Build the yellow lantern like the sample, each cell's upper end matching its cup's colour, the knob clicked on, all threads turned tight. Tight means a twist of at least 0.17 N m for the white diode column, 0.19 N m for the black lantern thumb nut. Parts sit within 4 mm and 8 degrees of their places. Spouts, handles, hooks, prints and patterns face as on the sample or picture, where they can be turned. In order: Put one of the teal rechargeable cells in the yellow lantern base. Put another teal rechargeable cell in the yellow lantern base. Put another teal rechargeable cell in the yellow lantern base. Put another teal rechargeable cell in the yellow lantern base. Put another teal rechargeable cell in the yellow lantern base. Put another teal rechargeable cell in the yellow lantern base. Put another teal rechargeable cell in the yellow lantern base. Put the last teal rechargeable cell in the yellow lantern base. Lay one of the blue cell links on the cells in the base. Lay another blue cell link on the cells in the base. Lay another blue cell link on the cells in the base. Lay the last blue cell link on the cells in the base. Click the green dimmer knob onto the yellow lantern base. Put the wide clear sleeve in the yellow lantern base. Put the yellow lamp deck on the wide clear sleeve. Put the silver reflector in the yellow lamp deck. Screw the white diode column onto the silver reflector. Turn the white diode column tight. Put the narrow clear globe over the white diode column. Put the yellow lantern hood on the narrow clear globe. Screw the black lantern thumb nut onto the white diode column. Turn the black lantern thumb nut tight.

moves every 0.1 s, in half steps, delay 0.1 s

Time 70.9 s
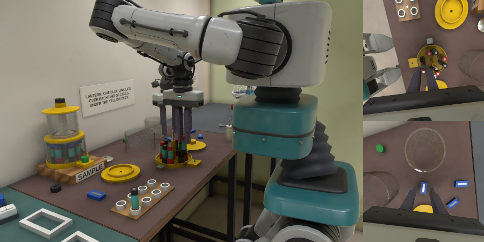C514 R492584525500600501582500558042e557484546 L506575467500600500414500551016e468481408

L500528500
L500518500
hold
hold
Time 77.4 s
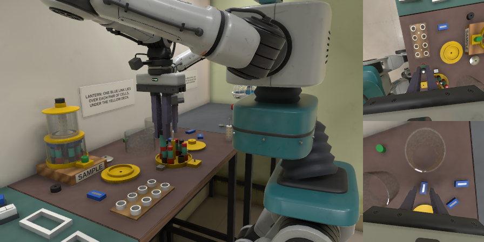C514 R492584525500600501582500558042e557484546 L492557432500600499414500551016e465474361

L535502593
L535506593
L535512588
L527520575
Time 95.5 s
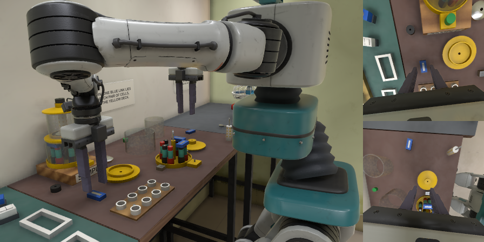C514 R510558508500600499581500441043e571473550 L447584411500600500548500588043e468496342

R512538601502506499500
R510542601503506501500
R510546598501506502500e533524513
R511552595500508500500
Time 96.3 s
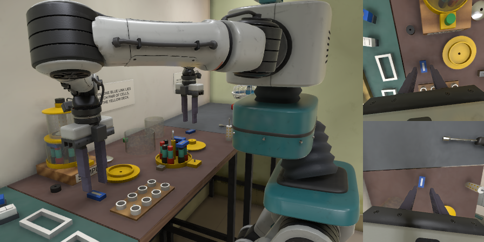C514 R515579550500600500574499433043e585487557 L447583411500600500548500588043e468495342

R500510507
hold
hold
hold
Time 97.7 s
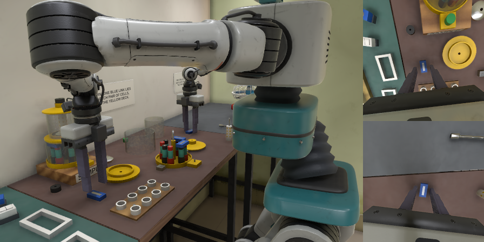C514 R516591553500600500574500433043e584492558 L447583411500600500548500588043e468495342

R500502500
R500500500500500500478
hold
hold
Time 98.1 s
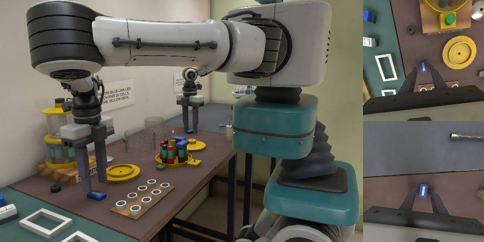C514 R516591553500600500574500433043e584492558 L447583411500600500548500588043e468495342

hold
hold
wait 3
R498472497500498500500
R495444487e505470497
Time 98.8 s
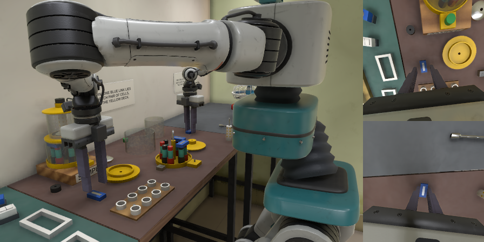C514 R516591553500600500574500433024e584492558 L447583411500600500548500588043e468495342

R488430463500496500500
R481432439500494500500
R474442423500494500500
R471456413499492498500
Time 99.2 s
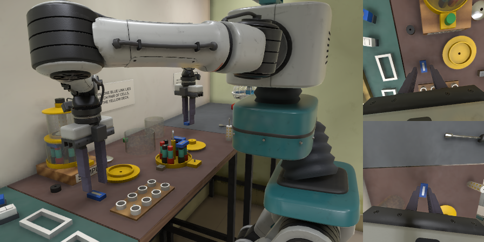C514 R513577545499600500576501435024e584485557 L447583411500600500548500588043e468496342

R469466410499492498500
R468472408500494500500
R468478405500494500500e437474471
R467484403500494500500
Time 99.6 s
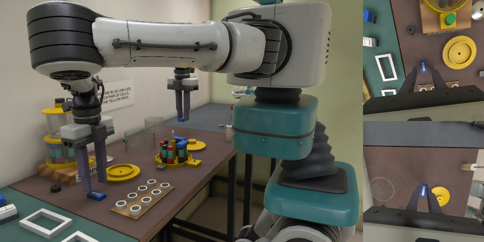C514 R506569525500600500579500439024e573481553 L447583411500600500548500588043e468496342

R467488403500494500500
R467492403497492499500
R466496404498492501500
R467500403498494501500
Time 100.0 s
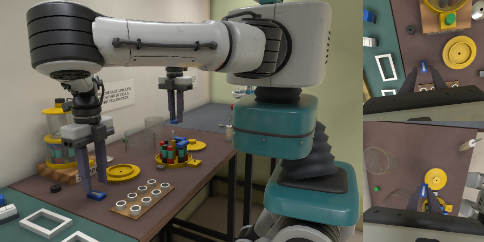C514 R499566504500600500582500443024e558477545 L447583411500600500548500588043e468495342

R467504403500494500500e433498444
R467508406500494500500e437496439
R472518419498494501500
R479524440498494501500
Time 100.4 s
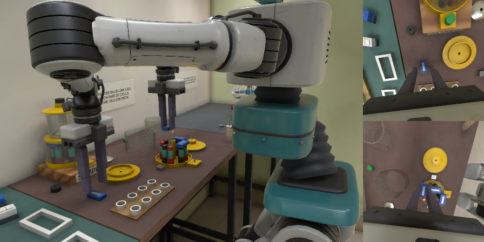C514 R492566482501600501585500447024e542476532 L447583411500600500548500588043e468495342

R489518469
hold
hold
hold
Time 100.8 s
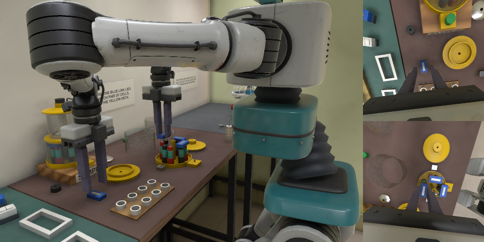C514 R489570474501600500586500450024e537479526 L447583411500600500548500588043e468495342

hold
hold
hold
R500512500
R500522500
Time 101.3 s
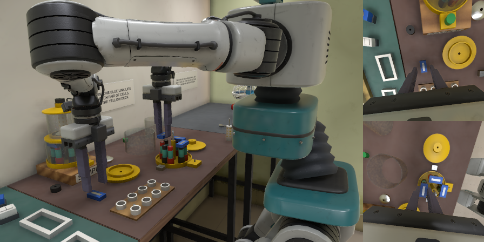C514 R489570474500600500586500450024e537479526 L447583411500600500548500588043e468495342

R500524500
R500518500
R500510500
R500504500
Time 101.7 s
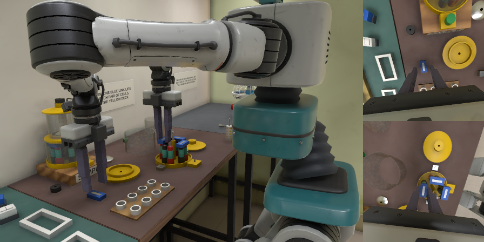C514 R489575474500600500586500450024e536481526 L447583411500600500548500588043e468495342

hold
hold
L500514500
L500526500
L500530500
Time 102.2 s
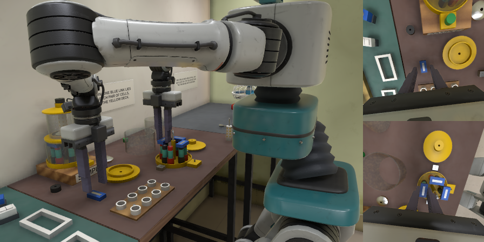C514 R489575474500600500586500450024e536481526 L447585411500600500548500588043e467496342

L498528501
L500520500
L501510502
hold
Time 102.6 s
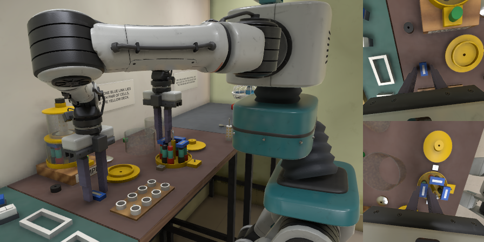C514 R489575474500600500586500450024e536481526 L447590411500600500548500588043e467498343

hold
R500502500500500500506 L500500500500500500478
hold
hold
hold
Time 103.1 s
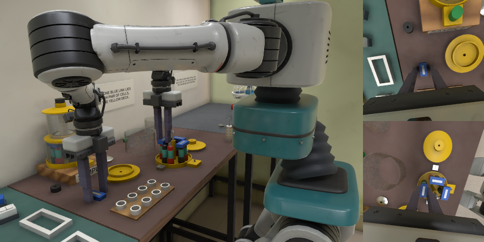C514 R489575474500600500586500450024e536481526 L447591412500600500548500588037e467498344

hold
hold
R500470500 L503472501500500500497
R500442500 L508446509
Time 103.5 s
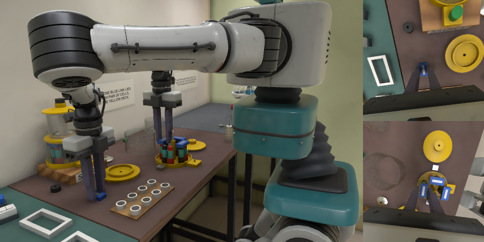C514 R489575474500600500586500450030e536482526 L447590412500600500548500588024e467498344

R502434503502492499500 L524434525
R502442508503480498500 L539436544
R505452520503472498500 L553444555
R506462531503468498511 L559456563498502501500e481474555
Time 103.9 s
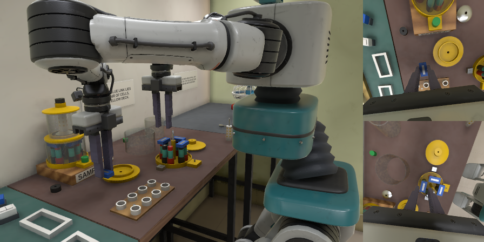C514 R489561475500600501591500459030e539475527 L453576419500600500548500588024e466494345

R509470539503466498500 L562466568e480474562
R512478544506464499500 L563474570e482480568
R514484548506464499500 L563480570e484488572
R512486549504466500500 L564484571e487490577
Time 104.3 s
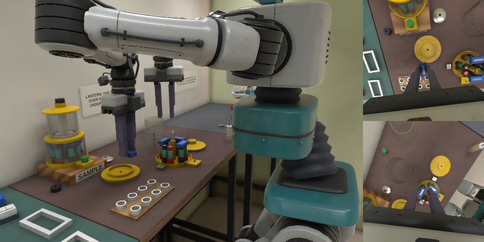C514 R491555484501600505599500484040e543473531 L467569434499600499549501587024e462489358

R512490549504466500500 L567490572501502497500e491488581
R513492550506466499500 L566494570e497490587
R511494551506464499500 L564498571e502494587
R510496550505464501500 L563504570
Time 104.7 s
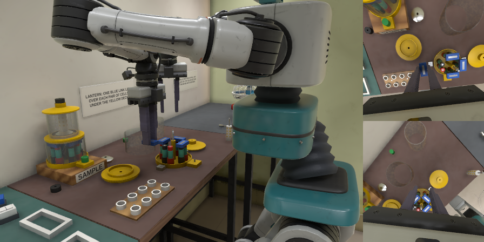C514 R494552495499600509599500511041e550472537 L481567449500600499550501587024e460486377

R512500549505466501500 L553514560502502499500
R510500550505466501500e535498524 L539520544
R510502550505466501500 L520514523
R510502550505464501500
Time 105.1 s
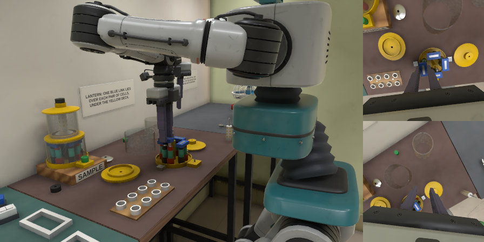C514 R496552507495599512593501537041e558473543 L492570461500600499550501586024e462487393

R512504549505464501500 L500500500
R511506547504466502500 L500500500
R509508548504466502500
R510510550504466502500
